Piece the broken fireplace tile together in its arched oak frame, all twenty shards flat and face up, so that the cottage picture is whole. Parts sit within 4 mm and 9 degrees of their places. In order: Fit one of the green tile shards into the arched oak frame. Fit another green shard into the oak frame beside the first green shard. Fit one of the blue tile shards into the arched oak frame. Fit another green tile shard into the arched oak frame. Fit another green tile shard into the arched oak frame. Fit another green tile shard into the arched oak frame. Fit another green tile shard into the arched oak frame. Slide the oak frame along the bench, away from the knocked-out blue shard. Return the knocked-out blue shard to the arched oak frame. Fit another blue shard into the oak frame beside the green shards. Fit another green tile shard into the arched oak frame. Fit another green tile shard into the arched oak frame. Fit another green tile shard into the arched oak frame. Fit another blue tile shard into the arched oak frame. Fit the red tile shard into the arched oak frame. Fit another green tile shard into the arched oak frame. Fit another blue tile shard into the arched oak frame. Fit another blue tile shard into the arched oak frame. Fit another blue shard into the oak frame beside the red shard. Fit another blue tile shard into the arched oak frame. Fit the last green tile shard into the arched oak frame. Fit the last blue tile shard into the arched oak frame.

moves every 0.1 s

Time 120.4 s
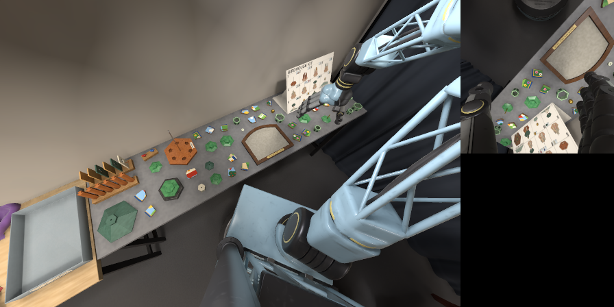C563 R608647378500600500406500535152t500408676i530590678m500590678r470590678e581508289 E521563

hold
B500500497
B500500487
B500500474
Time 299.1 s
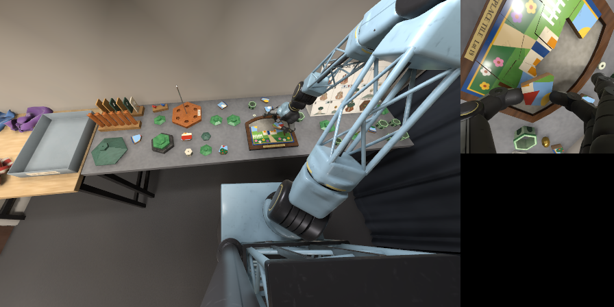C563 R569685394488598515433481572041t500466658i530600674m500530660r470601674e579517326 E498563

R446506503501450503500e518513513
R450507503501451503500e518516517
R457507503501455503500
R470507503501467502500
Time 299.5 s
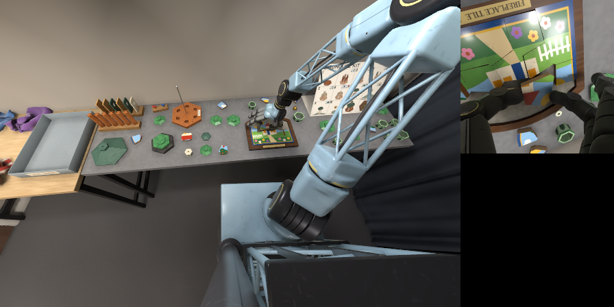C563 R550688395479598505403479515041t500466658i530600674m500530660r470601674e585522332 E498563

R483507502500480502500
R493504500500491501500
R498502500
hold
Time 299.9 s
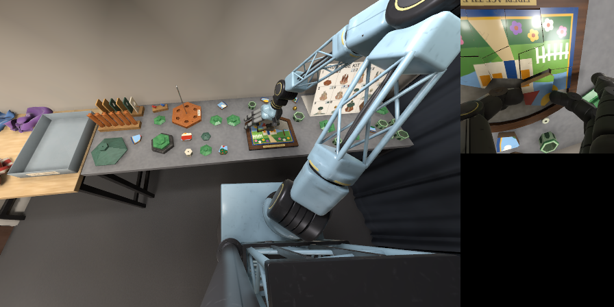C563 R547689395478597502403478503041t500466658i530600674m500530660r470601674e587525335 E498563

hold
R500502501501500501500
R499504501502500501500
R500505501
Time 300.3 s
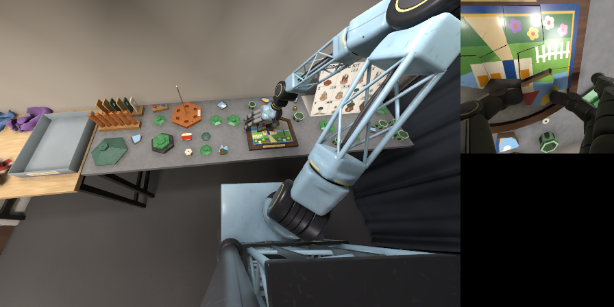C563 R547691396477597504403477503041t500466658i530600674m500530660r470601674e588526336 E498563

R500506500
R500505500
R500504500
R500503500
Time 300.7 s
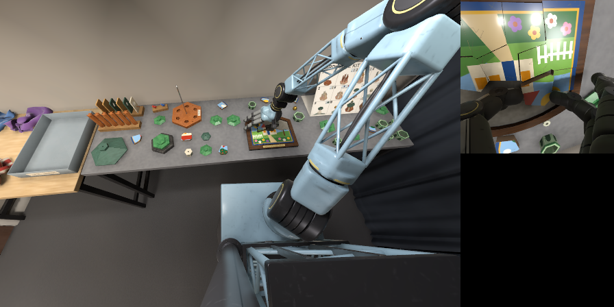C563 R547693396477597504403477503041t500466658i530600674m500530660r470601674e589527337 E498563

R500504499
R499504497
R499502496
R499500497
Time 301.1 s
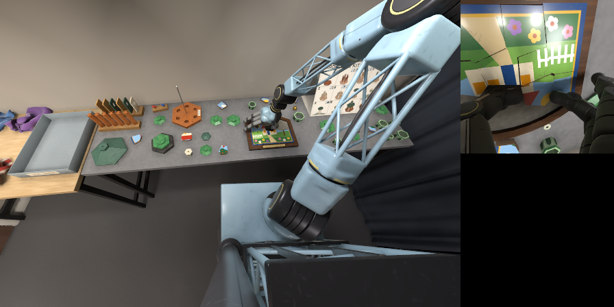C563 R547694395477597504403477503041t500466658i530600674m500530660r470601674e589528338 E498563

hold
hold
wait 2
R499500501t500502499m500496498
Rt500501500m500498500
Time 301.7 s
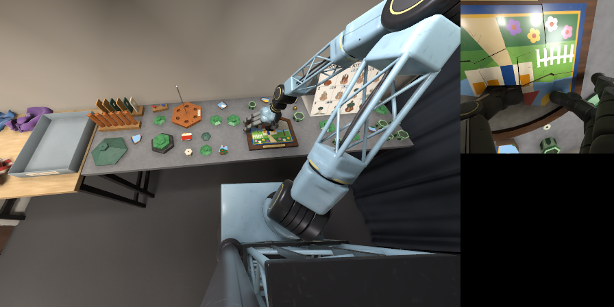C563 R546694395477597504403477503041t500466658i530600674m500530660r470601674e589528338 E498563

Rt500499500m500501500
hold
Rt500499500m500502500
Rt500498500m500502500
Rt500497500m500502500
Rt500498500i500507496m500502500r500507496
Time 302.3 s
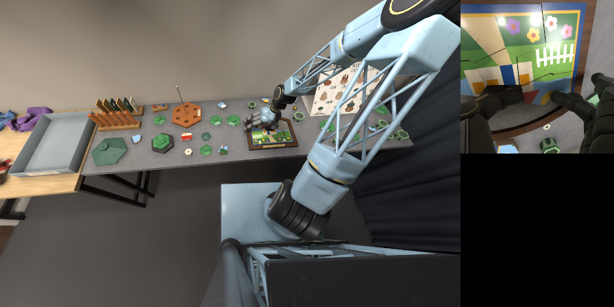C563 R546694395477597504403477503045t500464658i530600674m500532660r470601674e588528338 E498563

R500499500t500499500i500514491r500515490
R500497500t500501500i500519488r500516489
R500494500i500516489r500515489
R500488500i500511492r500510492
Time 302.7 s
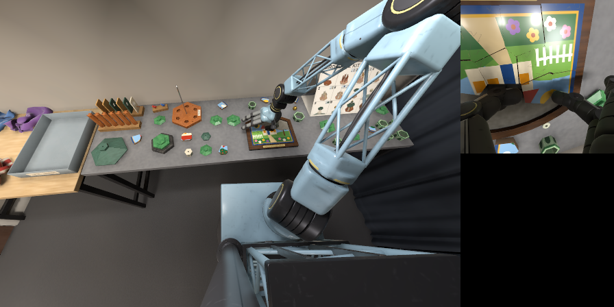C563 R546693395477597504403477503046t500464658i530618662m500533660r470617663e588527337 E498563

R500484500i500506495r500507494
R501483500r500504497
R500486500t500498502m500502502
R496488499i500501499m500503502r500501499
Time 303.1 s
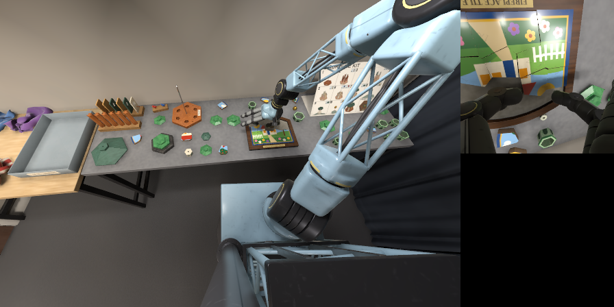C563 R546686395477597504403477503047t500464658i530624658m500534661r470625657e588523332 E498563

R489489498t500498502
R472490497
R455491495t500499501
R440493493
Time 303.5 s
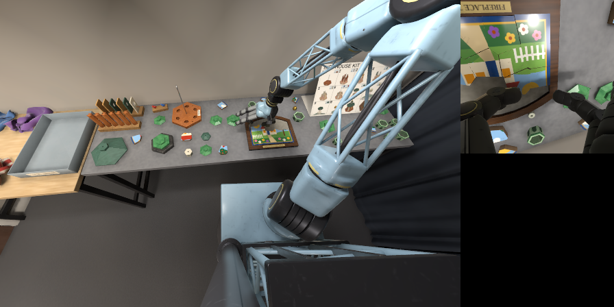C563 R536682394477597504403477503051t500462660i530625657m500536662r470624657e581520331 E498563

R433494491
R430496491e466499509
R429496491e475504512
R432498491500504500500e476506514
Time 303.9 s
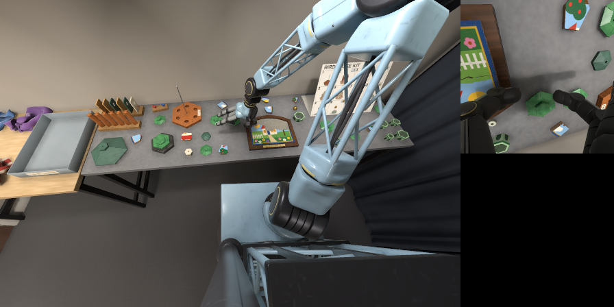C563 R508680390477597504403477503051t500462661i530625657m500536662r470624657e567519335 E498563

R435499492500509500500e471504513
R444501493500515500500e466502508
R456501494500519500500e463499502
R464501495500522500500e461497497
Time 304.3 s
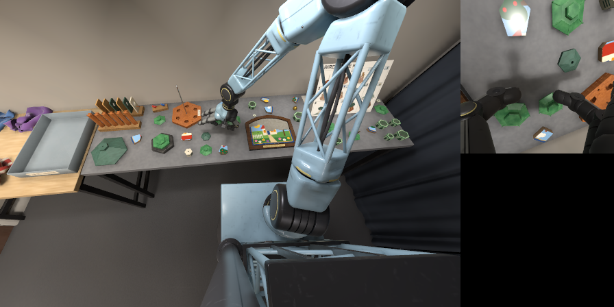C563 R485680387479598508405478522051t500462661i530625657m500536662r470625657e553520338 E498563

R466501495499523500500e459497495
R466503495499523499500e458499495
R466503495499523499500e459500495
R466503495500523499500e460502495
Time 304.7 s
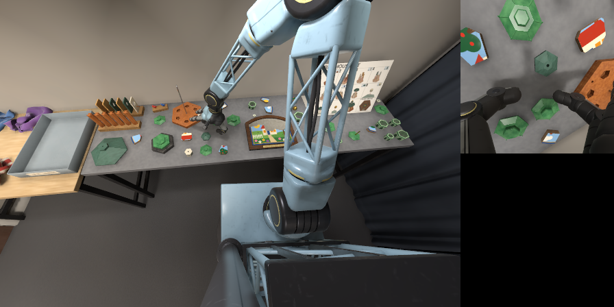C563 R471682385483598512417480552051t500462661i530625657m500536662r470625657e536520337 E498563

R465503496500523499500e461503495
R464504495499524499500e461506496
R461505495499526499500e462508498
R459505495499527499500e464511501
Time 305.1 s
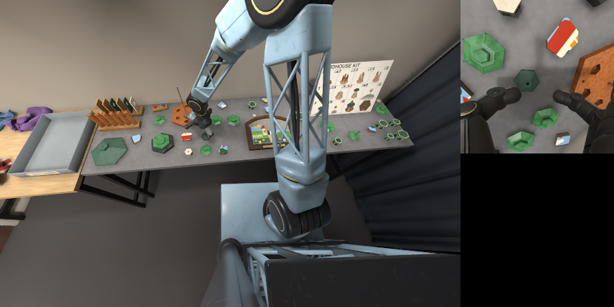C563 R456683383489598515440482578051t500462661i530625657m500536662r470624657e521522336 E498563

R459506495499528499500e465513502
R459507495499530500500e461514499
R459508495499533500500e456514494
R465509495499530500500e460514493
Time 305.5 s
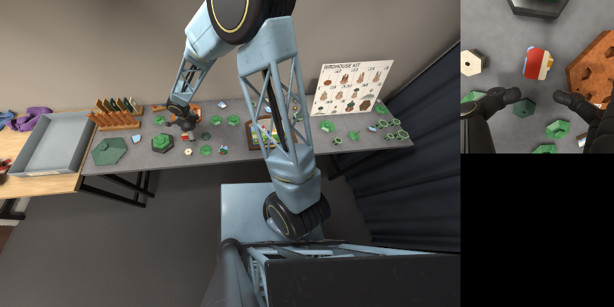C563 R439686381497599515478484596051t500462661i530625657m500536662r470625657e505528336 E498563

R476511497500522500500e470512496
R489509499500512500500e483508498
Re493503499
hold
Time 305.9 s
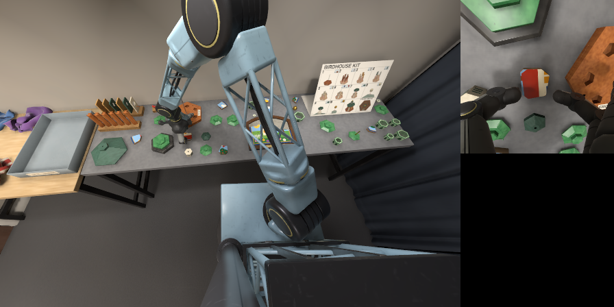C563 R432689380500599515499485599051t500462661i530625657m500536662r470625657e497532335 E498563

R501499500501500501500
hold
R500500500500500500500
R500504500
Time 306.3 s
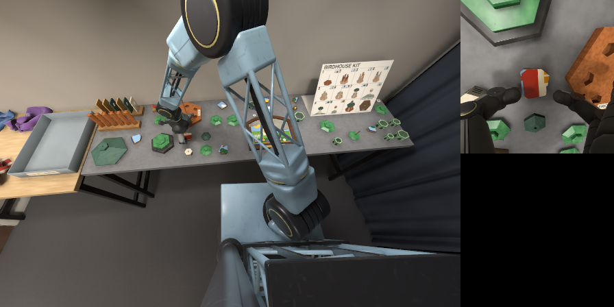C563 R432689380500599516499484599051t500462661i530625657m500536662r470625657e497531334 E498563

R498511501
R498515501
R499515501
R500512500
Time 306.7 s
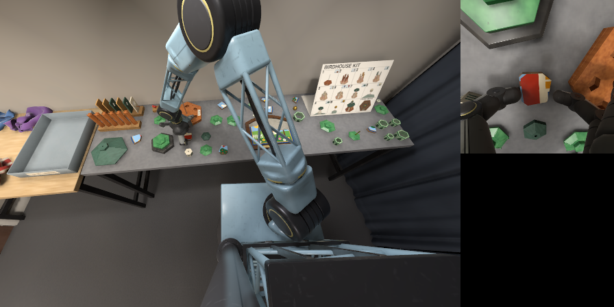C563 R432694381500599515499485599051t500462661i530625657m500536662r470625657e494534336 E498563

R500509499
R500505500
hold
hold
R501503501
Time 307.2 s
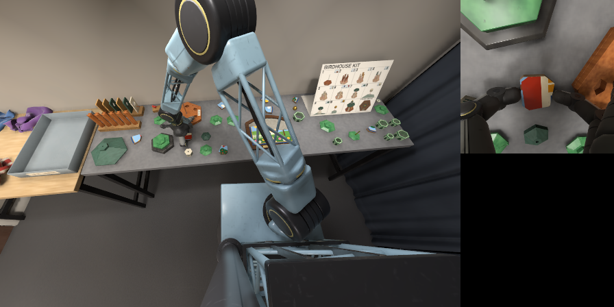C563 R432697380500599515499485599051t500462660i530625657m500536662r470625657e493536337 E498563

R501504502
Rt500504498m500496498
Rt500507498m500493498
Rt500501500m500490498
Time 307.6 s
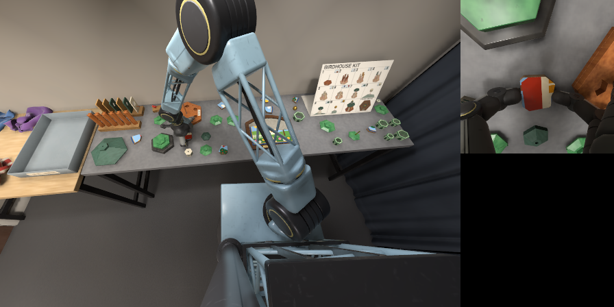C563 R432697381500599515499485599046t500464658i530625657m500533661r470625657e493536338 E498563

Rt500500501m500499500r500500501
Rt500502500i500495504m500497499r500496503
R500502500t500504500i500493506m500495498r500493506
R500500500i500493506r500493506
R500498501i500492506r500492506
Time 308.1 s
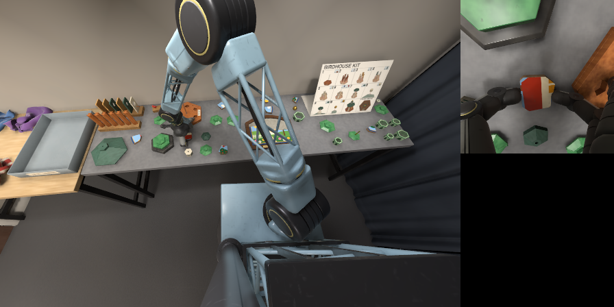C563 R432697381500599515499485599046t500464659i530619662m500533661r470619661e492536337 E498563

R500495501t500503499i500492506r500492506
R501491500t500505498i500492506m500494498r500492506
R501487500i500492505r500492505
R500485500i500492505m500494497r500492505
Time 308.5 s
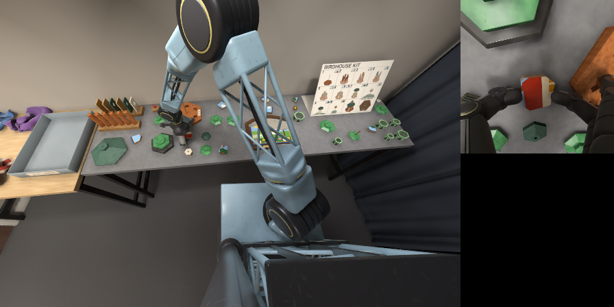C563 R432694381500599515499485599044t500465658i530609669m500532661r470610669e494534336 E498563

R500488500i500492505r500492505
R500494500i500492504r500492505
Rr500492504
hold
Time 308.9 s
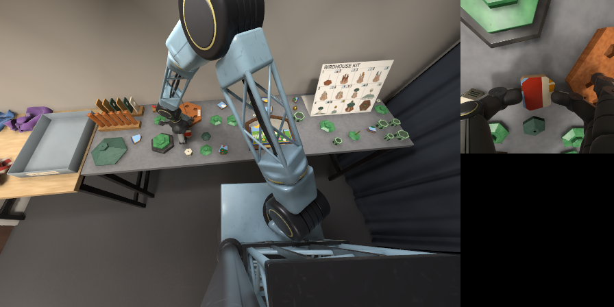C563 R432691381500599515499485599044t500465658i530599674m500532661r470600674e495533335 E498563

Ri500495502
R500498500r500497501
R500495500
R500491500
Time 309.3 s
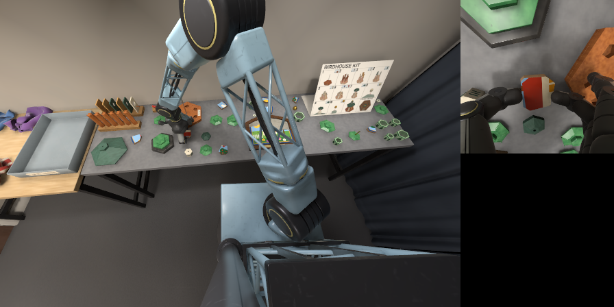C563 R432690381500599515499485599044t500465658i530595676m500532661r470595676e496532335 E498563

R500489500
R502489500500497500500
R507489500500493500500
R517490502500486500500e523491504
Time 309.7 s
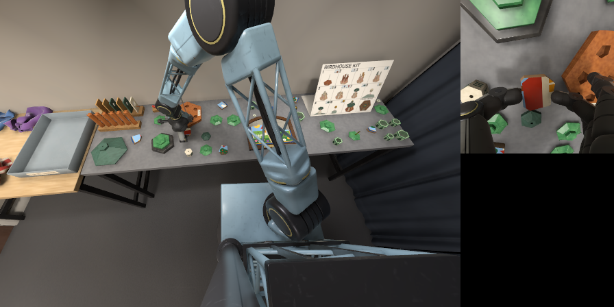C563 R434685381499599516493484598044t500465658i530595676m500532661r470595676e499530334 E498563

R529491503500477500500e535488508
R538493505500471500500e543488510
R542494504500470500500e541487505
R542495504501471501500e537487500
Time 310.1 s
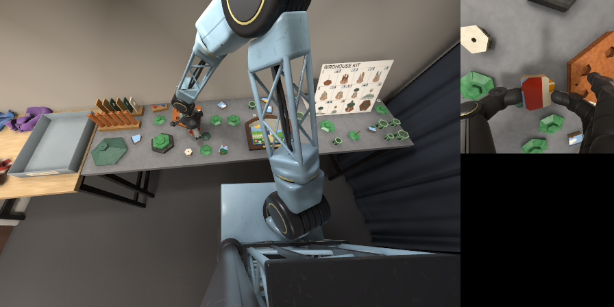C563 R448683383493599515455483588044t500465658i530595676m500532661r470595676e514525336 E498563

R542496504500472501500e534488498
R542496505500473500500e535491500
R541496506500474500500e536493502
R541497505500474500500e537495504
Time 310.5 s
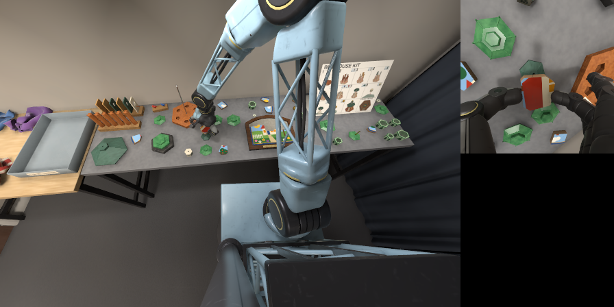C563 R465681385487598512425482564044t500465658i530595676m500532661r470595676e528520336 E498563

R540497505500474501500e538496504
R540498505500474501500e540499505
R540498505500475501500e540500505
R539499505500475500500e540502505
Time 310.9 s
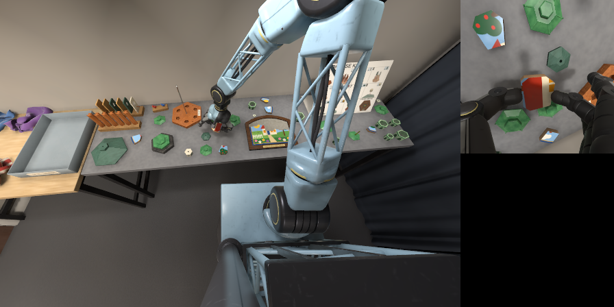C563 R482681387483598508407481532044t500465658i530595676m500532661r470595676e544519337 E498563

R539499506500474500500e539503504
R540500505500473501500e538504503
R541500505500473501500e536504502
R541501505500474501500e534505502
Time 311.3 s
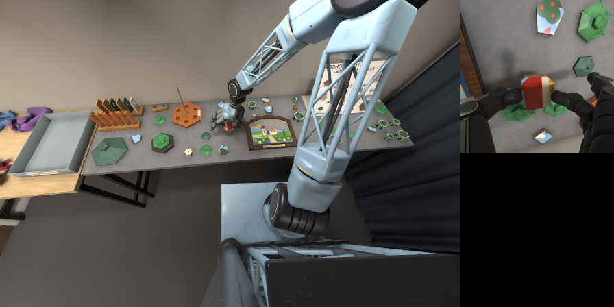C563 R498681389480598501402480495044t500465658i530595676m500532661r470595676e559520338 E498563

R540502506500473501500e537508503
R541502506499473500500
R542502505499473500500
R545503506500471501500
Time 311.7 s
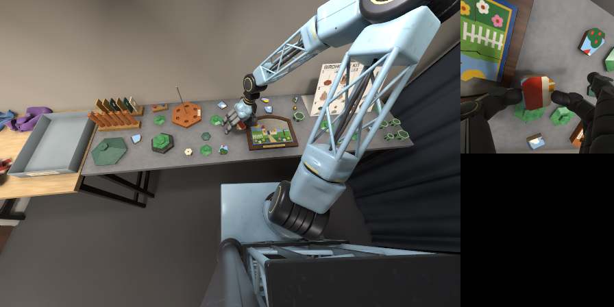C563 R515681391481598493411480459044t500465658i530595676m500532661r470595676e575524339 E498563

R551504507500466501500
R556505508500462501500
R560507508499460501500
R562508508499459501500
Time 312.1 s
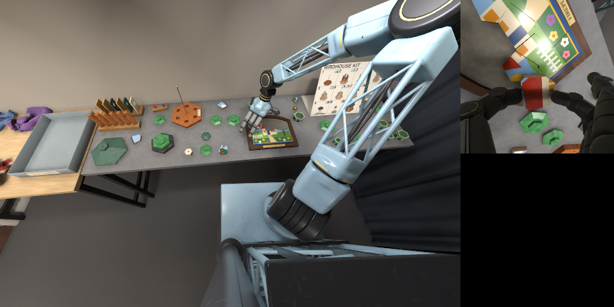C563 R538684394485598483446478419044t500465658i530595676m500532661r470595676e596533340 E498563

R559509508499458500500
R553510507500459500500
R538511505500468500500e526523503
R522511503499480500500e518519505
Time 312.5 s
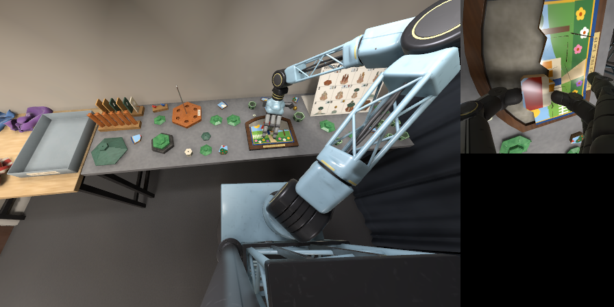C563 R558688396494597478493477403044t500465658i530595676m500532661r470595676e611543340 E498563

R508507502500491499500e507510505
R501503501
hold
R500500500500500499500
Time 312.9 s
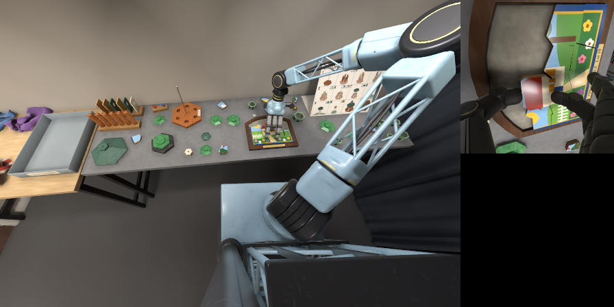C563 R559689396496597477498477403044t500465658i530595676m500532661r470595676e614546341 E498563

hold
hold
R500500500
R502502500m500495498
R502503500t500503499i500501500r500501500
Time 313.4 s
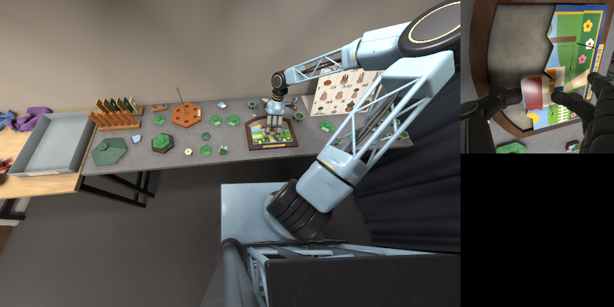C563 R559690396497597477498477403044t500465658i530595676m500533661r470595676e613546342 E498563

R501503500i500502499r500502499
R500504500i500502499r500502499
R500505500i500502499r500502499
R500505500i500502499r500502499
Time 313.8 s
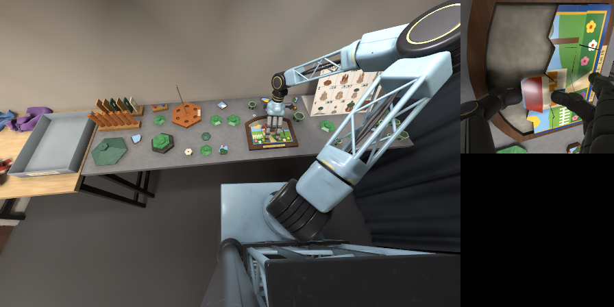C563 R560691396497597477498477403044t500465658i530596675m500533661r470597675e614547342 E498563

R500504500i500502499r500502499
R499504500i500502499r500502499
R500504499
R500503498
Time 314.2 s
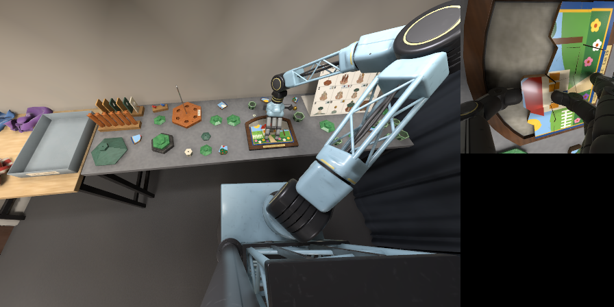C563 R560693396497597477498477403044t500465658i530598674m500533661r470598674e614548343 E498563

R500502496
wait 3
Rt500502499m500497499
Rt500501500m500499500
Rt500499500m500501500
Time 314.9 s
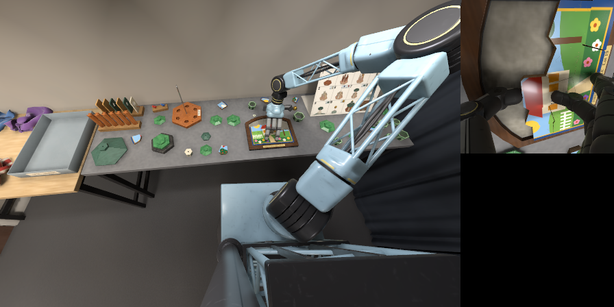C563 R560694395497597477498477403045t500465658i530599674m500533661r470599674e614548343 E498563

hold
Rt500498500m500502500
hold
R500499499t500498500
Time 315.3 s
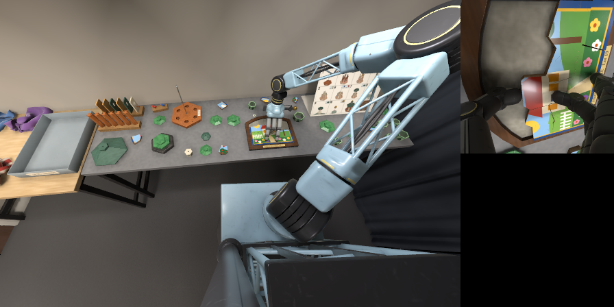C563 R560694395497597477498477403048t500463658i530599674m500534661r470599674e614548343 E498563

R500496500t500498500
R500492500
R500486500i500505498r500505498
R500484500t500501500i500514492r500514492
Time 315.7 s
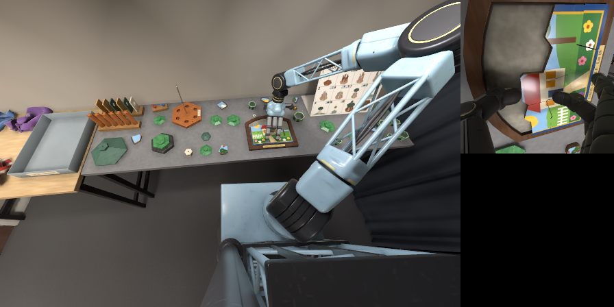C563 R560690395497597477498477403050t500462658i530602673m500535661r470602673e613546342 E498563

R500485500i500518489r500518489
R499488500500502500500i500516489r500516489
R495490497500505499500i500512491r500512491
R487492492500512498500i500508493r500508494
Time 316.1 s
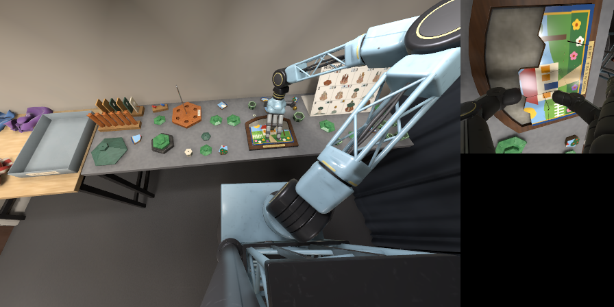C563 R558685395496597478493478403049t500463658i530621660m500535661r470621660e612543339 E498563

R472495485500521498500r500505496
R458497479500530497500
R447498473500534496500
R443499470499536496500i500501499r500501499
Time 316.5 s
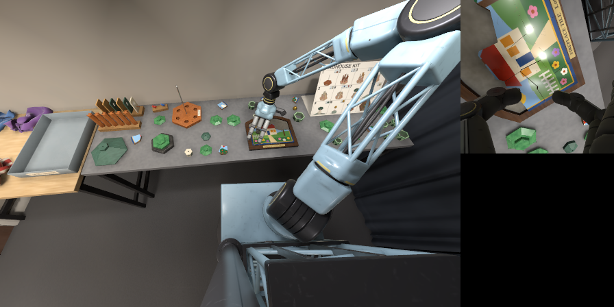C563 R540684385492598481452479415049t500463658i530624657m500535661r470624658e600534338 E498563

R441499469499536496500
R443501469498535497500
R444502470498534497500
R446504471497533498500
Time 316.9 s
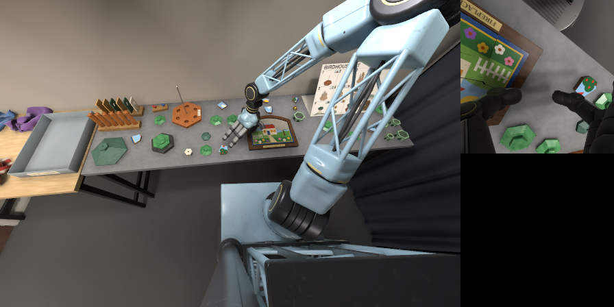C563 R517685373488598483416482449049t500463658i530624657m500535661r470625657e580525339 E498563

R449504474498531498500
R452505475497529499500
R455506476497529499500
R457507477497529499500
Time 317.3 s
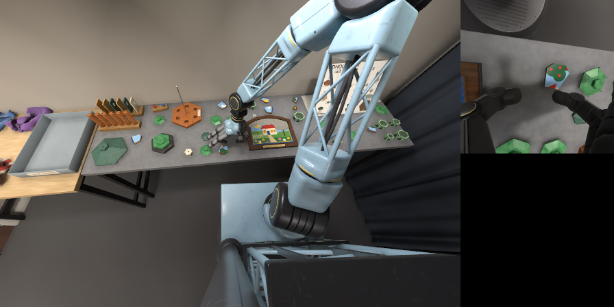C563 R497687363484598486402483490049t500463658i530624657m500535661r470625657e561521339 E498563

R464507481498526499500
R476507487498518500500
R489506494499510501500
R497503498
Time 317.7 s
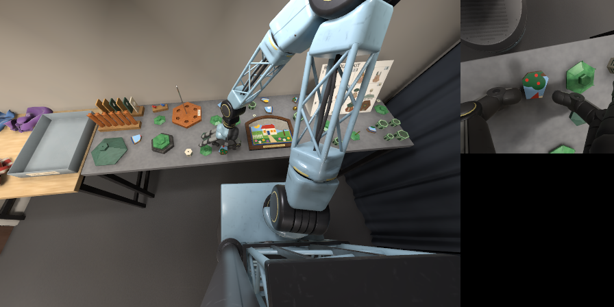C563 R489690358481597487402483514049t500463658i530624657m500535661r470625657e550521339 E498563

hold
hold
hold
R499508499
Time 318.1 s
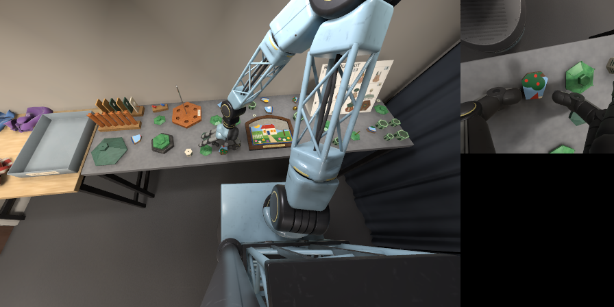C563 R489690358481597488402483514049t500463658i530624657m500535661r470625657e550521339 E498563

R499515499
R499518500
R500515500
R500510499
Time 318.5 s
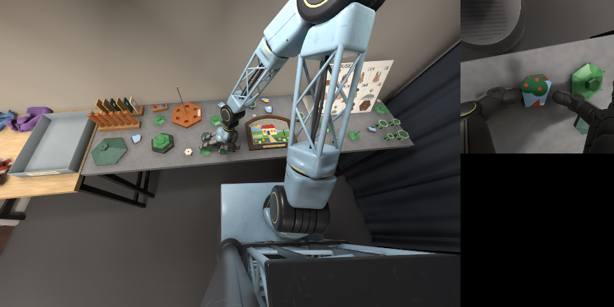C563 R488697358481597487402483513049t500463658i530624657m500535661r470625657e547525345 E498563

R500507500
R500504500
Rm500500499
R500501500
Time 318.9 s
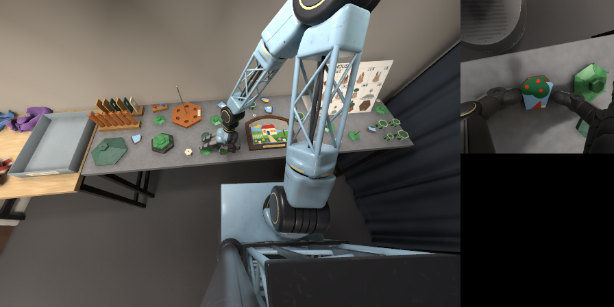C563 R488698358481597488402483514048t500463657i530624657m500535660r470625657e546526346 E498563

R500501500500500500500
hold
hold
R500502500
Rt500503500m500497500
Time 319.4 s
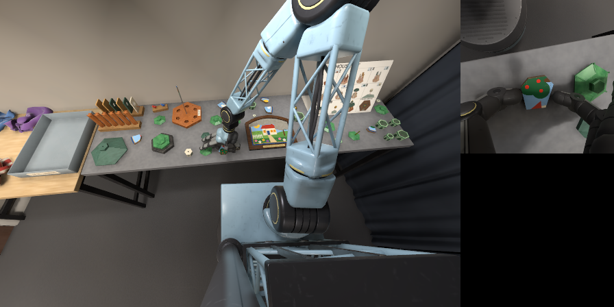C563 R488698358482598488402484514047t500464657i530624657m500534660r470625657e546526346 E498563

Rt500506501m500493501
Rt500509501m500490501
Rt500501501m500493500
Rt500502500i500498502m500498498r500498502
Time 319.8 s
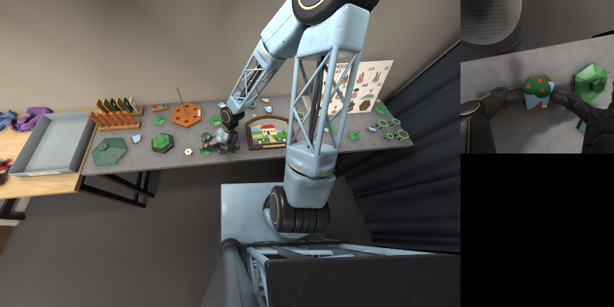C563 R488698358482598488402484514040t500467658i530624657m500530661r470625657e546526346 E498563

Rt500503499i500494505m500496497r500494505
R500500500i500493506r500493506
R499498500t500505499i500492506m500495498r500492506
R499494500i500492506r500492506
